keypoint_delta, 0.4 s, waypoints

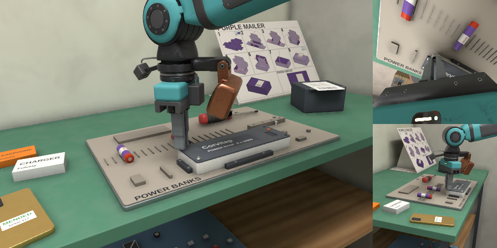R -20 207 514, 0 100 0, 34 0 94, 7. Camera 1106, -2 32 95, 100 5 0

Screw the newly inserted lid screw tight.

R500500501512500482489500515
